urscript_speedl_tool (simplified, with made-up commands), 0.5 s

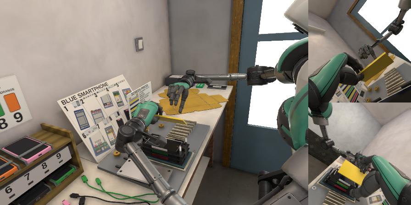R 70 319 705, -34 71 -61, -34 -70 -63, 79, tips 15 0 124, 24 94 126, 6 94 126, -10 40 66, -22 39 59. L -14 324 640, 25 59 76, -32 80 -51, 1, tips 14 -40 124, 23 -56 125, 5 -55 125, -10 -43 56, -22 -41 51. Base. Camera 494, -3 38 92, 100 9 0

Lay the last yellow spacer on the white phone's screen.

right: speedl(in_tool([0.002, 0.055, 0.052, -0.05, 0.01, 0.00]), a=5)
right: rq_move(45)
right: set_thumb([0.000, 0.000, 0.000])
right: set_index([0.000, 0.000, 0.000])
right: set_middle([0.000, 0.000, 0.000])
right: set_ring([0.000, 0.000, 0.000])
right: set_little([0.000, 0.000, 0.000])
left: speedl(in_tool([-0.001, 0.001, -0.001, 0.00, 0.00, 0.00]), a=5)
left: rq_move(254)
left: set_thumb([0.000, 0.000, 0.000])
left: set_index([0.000, 0.000, 0.000])
left: set_middle([0.000, 0.000, 0.000])
left: set_ring([0.000, 0.000, 0.000])
left: set_little([0.000, 0.000, 0.000])
set_base([0.000, 0.000, 0.000])
